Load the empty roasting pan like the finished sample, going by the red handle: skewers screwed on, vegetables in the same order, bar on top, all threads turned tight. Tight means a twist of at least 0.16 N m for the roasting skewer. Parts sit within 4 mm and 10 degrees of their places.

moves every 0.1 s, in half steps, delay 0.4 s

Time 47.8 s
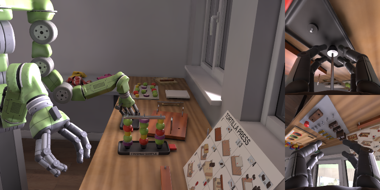C517 R455584381555574461558500582053t518465646i518534646m482534646r482466646e379584450 L483637587520594527421500561024t518520647i518480647m482481647r482520647e395593558

Lt500495500i500505500m500502499r500495500
Lt500495500i500506500m500501499r500494500
Lt500495498i500509497m500511496r500492497
Lt500484492i500525487m500528486r500476487
Lt500478487i500533479m500536479r500468479
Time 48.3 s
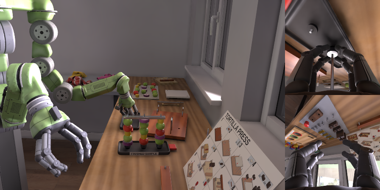C517 R456584381555574461558500582053t518465646i518534646m482534646r482466646e379584450 L483637587520594527421500561009t518512647i518487647m482487648r482513647e395593558

L498502502500504500500t500479487i500532479m500531480r500470481
L496502502498516500500t499478486i500535475m500533477r500469479
L496502502498532500500t498475483i500540470m500537472r500464474
L496502504498554502500t498475483i500541468m500538471r500463472
L496502504498574502500
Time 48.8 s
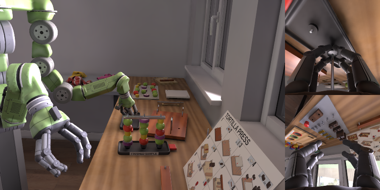C517 R456584381555574462558500582053t518465646i518534646m482534646r482466646e379584450 L483637587521594527421500561000t520506645i518491646m482495644r482506644e395593558

L496504504498582502500r500463473
L496504506498582502500
L496504506498584502500
L498504506498584502500
L498504506500584502500
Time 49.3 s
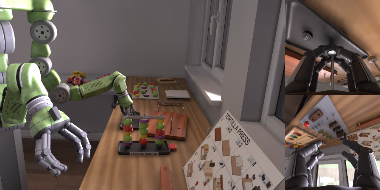C517 R455584381555574462558500582053t518465646i518534646m482534646r482466646e379584450 L483637588531594515457500590000t521503644i518491646m482496644r482506643e390594559

L500504506500584504500
L500504504500584504500
L500504504500584502500
L502504504500584502500
L502504504502582504500
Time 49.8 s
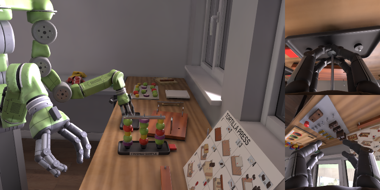C517 R455584381555574462558500582053t518465646i518534646m482534646r482466646e379584450 L483637588533594489532500595000t521503643i518491646m482496644r482506643e395592563

L502504502502582504500
L502504502502584502500
L502504500502584502500
L502504500502584502500
L502504500502584502500
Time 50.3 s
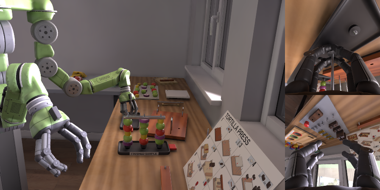C517 R455584381555574462558500582053t518465646i518534646m482534646r482466646e379584450 L483637588514594467592500539000t521502643i518491646m482496644r482506643e408585572

L502504498504584500500
L502504498504584500500
L502504498502584500500
L502504496502584500500
L500504496502584498500
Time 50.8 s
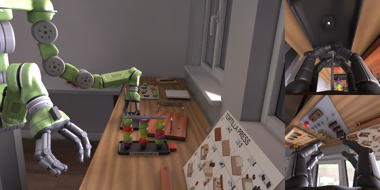C517 R455584381555574461558500582053t518465646i518534646m482534646r482466646e379584450 L483637588487593467593500463000t521502643i518491646m482496644r482506643e422575576

L500504496502584498500
L500504496502584498500
L498504494502584498500
L498504494502582498500
L498504496500568498500
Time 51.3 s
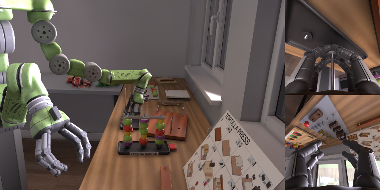C517 R456584381555574461558500582053t518465646i518534646m482534646r482466646e379584450 L484638588468593485540499408000t521502643i518492646m482496644r482506643e432566574

L496504496500550496500
L496504498500528496500
L498504500500510498500
hold
hold
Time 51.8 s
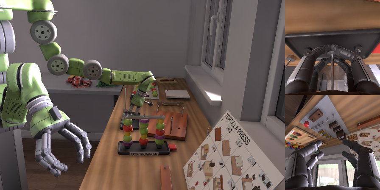C517 R455584381555574461558500582053t518465646i518534646m482534646r482466646e379584450 L484638588465593506480499402000t521502643i518491646m482496644r482506643e431563567

L498502500i500541469m500537472
L498500500t497486490i500531479m500527482r500473483
Lt498504499i500507494m500503497r500496497
Lt498518503i500489500m500484502r500514503
Lt498520504i500485501m500482503r500516504
Lt498519504i500484502m500483504r500517505
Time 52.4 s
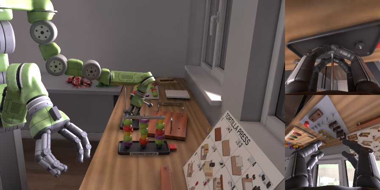C517 R456584381555574461558500582053t518465646i518534646m482534646r482466646e379585450 L484638588465593509472499404000t521502643i518492646m482496644r482506643e431563567

L498498500500492498500t499507501i500492501r500510502
L500496500500482498500t500500499i500498500m500497501r500503500
L502496502500466500500t500497499i500501500r500500499
L502498504500450500500t500498500
L500498506500426500500i500501500r500499500
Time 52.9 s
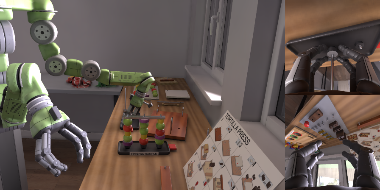C517 R455584381555574461558500582053t518465646i518534646m482534646r482466646e379584450 L484638588466594508474499404032t518525647i518477647m482479647r482523647e431564567

L498498508500406500500
L496498508502400500500
L494498506502398500500
L492500506500398500500
L490500504500396500500
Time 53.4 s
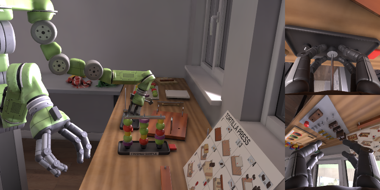C517 R456584381555574462558500582053t518465646i518534646m482534646r482466646e379584450 L484637588467594489530500405029t518522647i518478647m482478647r482522647e432565572

L490498502500398500500
L490500500500398500500
L490500500500398500500
L490500498500398500500
L490498496500396500500
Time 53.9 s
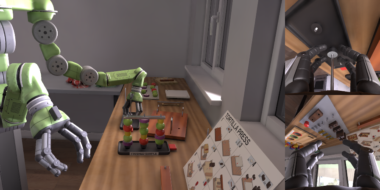C517 R455584381555574461558500582053t518465646i518534646m482534646r482466646e379584450 L483637589492594466598500479029t518522647i518478647m482478647r482522647e421576576

L492498496500396500500
L494498494500396500500
L494500492500396502500
L496498492500398500500
L496498492500398500500
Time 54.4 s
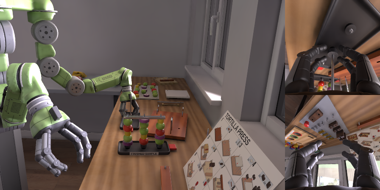C517 R455584381555574461558500582053t518465646i518534646m482534646r482466646e379584450 L482637589521594473579500561029t518522647i518478647m482478647r482522647e403589569

L498498492500396500500
L500500492500396500500
L502500494500396500500
L504500496500400500500
L506498498500416498500
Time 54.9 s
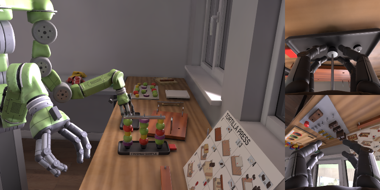C517 R455584381555574461558500582053t518465646i518534646m482534646r482466646e379584450 L482637588533594505486500599029t518522647i518478647m482478647r482522647e390594560

L504498500500436498500
L502498500500464500500
L498500500
hold
hold
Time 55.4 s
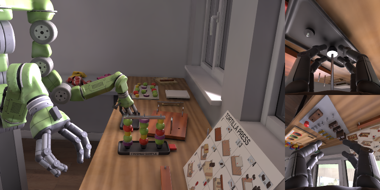C517 R456584381555574461558500582053t518465646i518534646m482534646r482466646e379584450 L483637588522594526424500565029t518522647i518478647m482478647r482522647e395594558

L500500500498500498500t500497500i500503500m500504500r500497500
L500502500t500495500i500505500m500506500r500495500
Lt500495500i500505500m500506500r500495500
Lt500495500i500505500m500506500r500495500
Lt500495500i500505500m500506500r500495500
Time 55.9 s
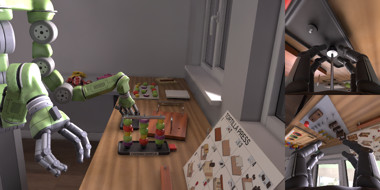C517 R455584381555574461558500582053t518465646i518534646m482534646r482466646e379584450 L483637588521594527421500561027t518521647i518478647m482479647r482521647e395594558

Lt500495500i500505500m500506500r500495500
Lt500495500i500505500m500506500r500495500
Lt500499500i500505500m500502499r500495500
Li500505500m500501499r500499500
Lt500493497i500508496m500511495r500491496
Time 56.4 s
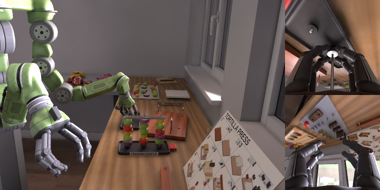C517 R456584381555574461558500582053t518465646i518534646m482534646r482466646e379584450 L483638588521594527421500561012t518513647i518486647m482487647r482514647e395594558

Lt500480490i500525486m500528485r500474486
L498500500500502500500t500470482i500538473m500540473r500461473
L498500500500516500500t500468479i500541469m500537474r500463473
L496502502500532500500t499473482m500537472r500463472
L496502504498552500500r500463473
L496502504498568500500m500537472
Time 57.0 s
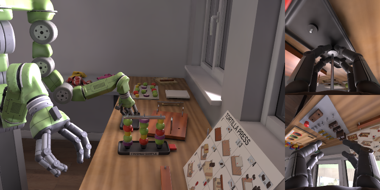C517 R456584381555574461558500582053t518465646i518534646m482534646r482466646e379584450 L483637588521594527421500561001t519508645i518491646m482496644r482506644e395594558

L496502506498576500500t498479486
L496502506498576502500
L498502506500576502500t498504505i500498501m500499503r500501503
L498504506500574502500
L500504506500562502500t498503504r500500503
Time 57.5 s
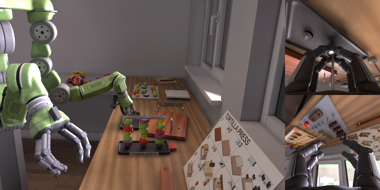C517 R455584381555574462558500582053t518465646i518534646m482534646r482466646e379584450 L483638588531594516454500589000t521501642i518492646m482497643r482506643e390594559

L502508506498546502500r500497501
L502508504498526502500t498498499i500510496m500506497r500493497
Lt498487492i500528485m500523486r500475486
Lt497477484i500542472m500537473r500461472
Lt497474480i500545466m500541467r500458467
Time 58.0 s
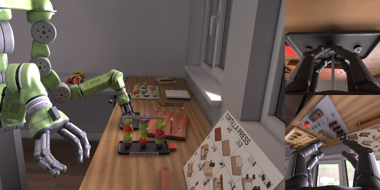C517 R455584381555574462558499582053t518465646i518534646m482534646r482466646e379584450 L482637588535594494516500599000t521501645i518488647m482496646r482509647e392593562

L500508502500502500500i500544467r500459469
L500508502500512500500t498475482m500540468r500460469
L502508504500524502500
L502508504500530502500
L502508504500528502500t498477483
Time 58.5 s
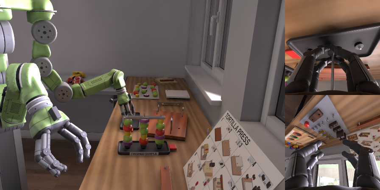C517 R455584381555574462558500582053t518465646i518534646m482534646r482466646e379584450 L483637588534594491524501597000t520498643i518490646m482497645r482506645e393593562

L500508502500518502500
hold
hold
hold
L500508502502512502500
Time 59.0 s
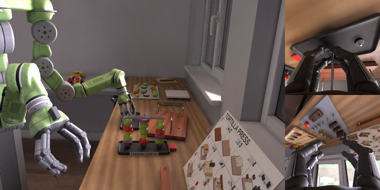C517 R455584381555574462558500582053t518465646i518534646m482534646r482466646e379584450 L483637588531594484544501590000t520496642i518489647m482498645r482506645e396592564

L500508502502526502500
L502508502500532502500
L502508502500530502500i500545466
L500508502500518500500
hold
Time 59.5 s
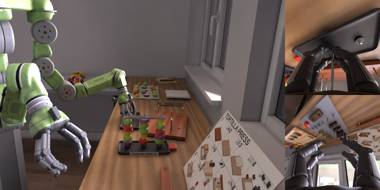C517 R455584381555574462558500582053t518465646i518534646m482534646r482466646e379584450 L483637588529594481555500584000t521496642i518489647m482498645r482507645e397592565

L500506502500502502500
hold
hold
L500508502500518502500
L502508502500532502500
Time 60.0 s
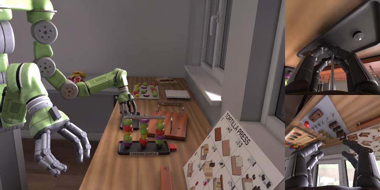C517 R455584381555574462558500582053t518465646i518534646m482534646r482466646e379584450 L483637588527594477564500577000t521495642i518488647m482498645r482507645e399591566

L502508502500524500500
hold
hold
L500508500502518502500
L502508502502534502500
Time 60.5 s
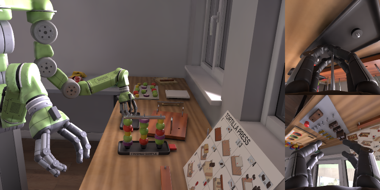C517 R455584381555574462558500582053t518465646i518534646m482534646r482466646e379584450 L483637588524593473574500567000t521495642i518488647m482498645r482507645e401589568

L502508502500526502500
hold
hold
L498506500
hold
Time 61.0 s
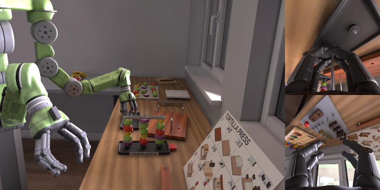C517 R455584381555574462558500582053t518465646i518534646m482534646r482466646e379584450 L483637588519594470584500554000t521495642i518488647m482498645r482507645e404588570

Lt498479485i500545467m500538470
Lt498489492i500535478m500527481r500470480
L500504500t499510501i500511493m500502496r500494495
Lt499523504i500492499m500483502r500513501
Lt499525505i500488500m500481502r500514501
Lt499523506m500482503r500515503
Lt498511502m500489502
Lt499502501m500496501r500503501
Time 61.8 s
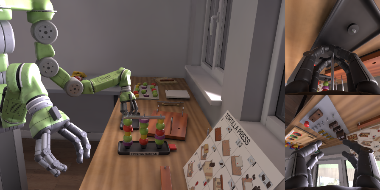C517 R455584381555574462558500582053t518465646i518534646m482534646r482466646e379585450 L483637588519594470585500553000t520499641i518490646m482496644r482508644e404588570

Lt499499500
L496498500m500501500
hold
Lt500499500
hold
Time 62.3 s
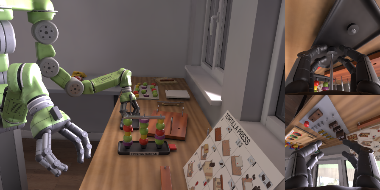C517 R456584381555574461558500582053t518465646i518534646m482534646r482466646e379584450 L483638588518594470585500553029t518523647i518478646m482477647r482523647e405588570

L498498500500498500500
L498496500500492500500
L496496500502482500500
L496498498502466500500
L494498498500450500500
L494498498500434500500
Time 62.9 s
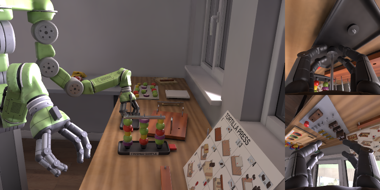C517 R456584381555574461558500582053t518465646i518534646m482534646r482466646e379584450 L483638589519594471583500556028t518522647i518478646m482478647r482522647e404588570

L494500496500420500500
L496500492500414498500
L496498492500414498500
L498500494500414500500
L500500494500412500500
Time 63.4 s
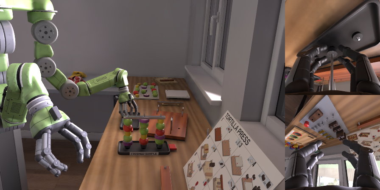C517 R455584381555574461558500582053t518465646i518534646m482534646r482466646e379584450 L483637589529594482552500585028t518522647i518478646m482478647r482522647e396592564

L502500496500414500500
L502500496498416498500
L502498498498430498500
L502498500500448500500
L500498500500470500500
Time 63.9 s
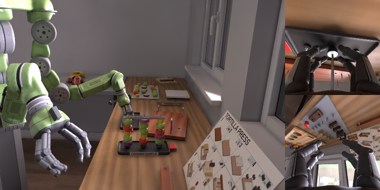C517 R456584381555574461558500582053t518465646i518534646m482534646r482466646e379584450 L482637588533594510474499597028t518522647i518478646m482478647r482522647e390594559

hold
hold
L498500500
hold
hold
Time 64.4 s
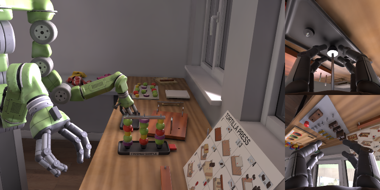C517 R456584381555574461558500582053t518465646i518534646m482534646r482466646e379584450 L483637588525594524432500573028t518522647i518478646m482478647r482522647e393594558

L498500500
hold
L498500500
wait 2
L498500500t500494500i500505500m500505500r500494500
L498502500
Lt500494500i500505500m500506500r500494500
Lt500494500i500505500m500506500r500494500
Lt500494500i500505500m500506500r500494500
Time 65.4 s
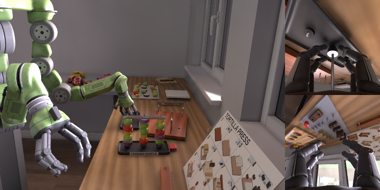C517 R456584381555574461558500582053t518465646i518534646m482534646r482466646e379584450 L483638588525594523432500573026t518520647i518479646m482479647r482521647e393594558

Lt500496500i500505500m500506500r500494500
Lt500500499i500505500m500506499r500498499
Li500505500m500501499
Li500502500r500500499
Lt500485494i500516492m500518491r500480491
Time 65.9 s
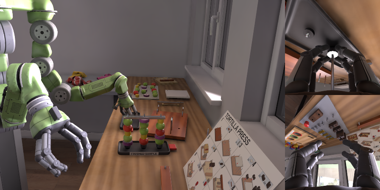C517 R455584381555574461558500582053t518465646i518534646m482534646r482466646e379584450 L483638588525594523432500573010t518513648i518487647m482487647r482513647e393594558

Lt500474487i500530482m500534481r500465480
L498498502500504500500t500475487i500529481m500532481r500466480
L498502502500520502500t499478487i500532478m500530481r500469480
L498502502498534502500t499481489i500529482m500526484r500473484
L498502502498526500500t498481489i500531480m500528483r500471483
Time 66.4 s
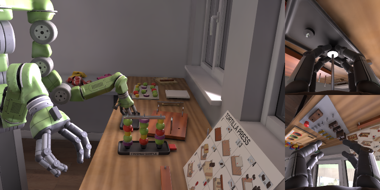C517 R456584381555574461558500582053t518465646i518534646m482534646r482466646e379584450 L483638588525594523432500573003t519511646i518492646m482493645r482508645e393594558

Lt498478486i500535475m500531479r500467478
Lt498476484i500539471m500534475r500464475
Lt498475483i500540469m500536473r500463473
L498502500498504502500r500462472
L498502502498518502500
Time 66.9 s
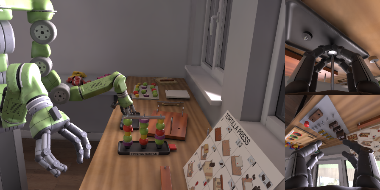C517 R455584381555574462558500582053t518465646i518534646m482534646r482466646e379584450 L483638588529594519446500584000t520505644i518492646m482496643r482506644e391594558

L498504502498532502500
L498504502500524502500
L498504502500510502500
L498504500498504502500
hold
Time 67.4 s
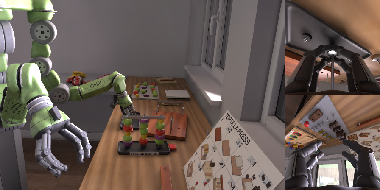C517 R455584381555574462558500582053t518465646i518534646m482534646r482466646e379584450 L483638588531594515456500590000t521504644i518492645m482497643r482506643e390595559

hold
R508498508500512502500t500502500i500498500m500498500r500502500 L498502500t498476483i500539470r500462473
R521500515502526504500t500504500i500496500m500496500r500504500 Lt498486491i500528482m500523485r500474485
R533500524504542506500t500501500i500499500m500499500r500501500 Lt499508500i500502497m500496499r500501499
R542498530506552506500t500508499i500487498m500487498r500513498 Lt499524502i500481501m500476503r500521503
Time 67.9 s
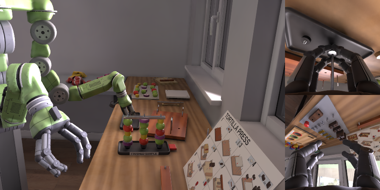C517 R455584381555574462558500582053t518465646i518534646m482534646r482466646e379584450 L483638588532594514459500591000t521504644i518492645m482497643r482506643e390595559

R548498534508560506500t500502500i500498500m500498500r500502500 L498500502t499527502i500477501m500474503r500524503
R550498536508564506500t500508499i500489498m500489498r500511498 Lt498523502i500477501m500476503r500526503
R550498536508564504500t500498501i500504501m500504501r500496501 Lt498507501i500490501m500489501r500512501
R546498534508562502500 L498496500t499500501i500498501m500496501r500503501
R542498530510560502500 L490476496t500497500r500499500
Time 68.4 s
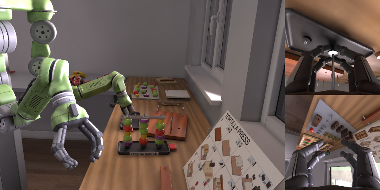C517 R466585388528579446588500547039t518472646i518527646m482527646r482473646e389581448 L483638588531594514460500592037t520528646i518475646m482476646r482524646e390595559

R537496528508554500500t500499500 L482450493i500502500m500501500r500498500
R529496523506542500500 L473422489m500501500
R519498515506528500500e528480499 L467402488e496476498
R506498508504514500500e518484497 L466388492502502498500e500482500
Re504494500 L468384500502504496500e504470502
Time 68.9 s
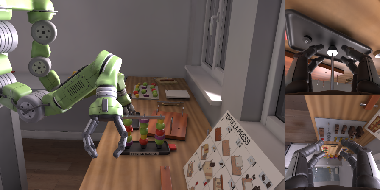C517 R477585396499583445600500498043t518470647i518530646m482530646r482470646e411569447 L481633587531594513460500592045t518530646i518469647m482469647r482531647e390594559

R496500500500500500500 L475388523505510488500
L484394551509516478500
R498500500 L493408568509520472500
L498422572509520472500
L499440560509516476500
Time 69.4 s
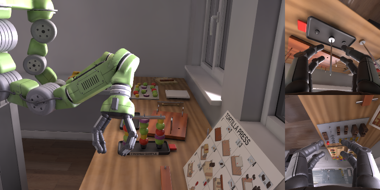C517 R479584398491585448599500484043t518470647i518530646m482530646r482470646e417565447 L474604587537592514464500593044t518530646i518470647m482470647r482530647e388588559

L500460542505510482500
L499478520
hold
L498498498502500500500
L498500500
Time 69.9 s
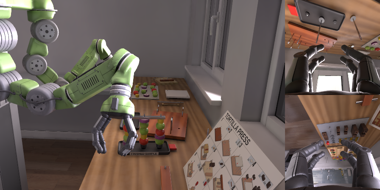C517 R479585398492585448599500484043t518470647i518530646m482530646r482470646e417565447 L474585603559580512479500598044t518530646i518470647m482470647r482530647e389587563

hold
hold
B502500507
B507500519
B512501533
B516501545
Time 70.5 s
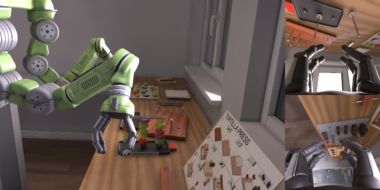C517 R479585398492585448599500484043t518470647i518530646m482530646r482470646e417565447 L474584604560579513479500598044t518530646i518470647m482470647r482530647e390586563

B519502556
B523502564
B525503571
B526503574
B526503575
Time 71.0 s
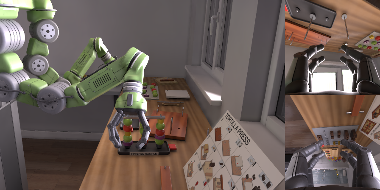C517 R496585412498585447600500495043t518470647i518530646m482530646r482470646e431565456 L468584616558579520468500595044t518530646i518470647m482470647r482530647e388586568

B525503573
B523503569
B521502562
B518501553
L497498496 B515501542
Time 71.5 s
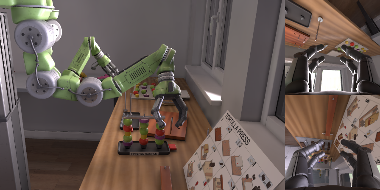C517 R533585460513585449597500525043t518470647i518530646m482530646r482470646e456565480 L446584647550579536442500581044t518530646i518470647m482470647r482530647e384586576

B510501530
B505500516
hold
hold
hold
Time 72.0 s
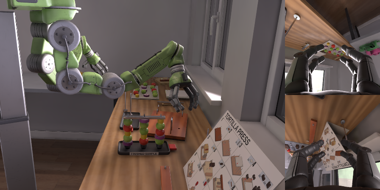C517 R547585494522585452591500542043t518470647i518530646m482530646r482470646e468565499 L428584662542579544428500569044t518530646i518470647m482470647r482530647e380586581

hold
hold
hold
hold
hold
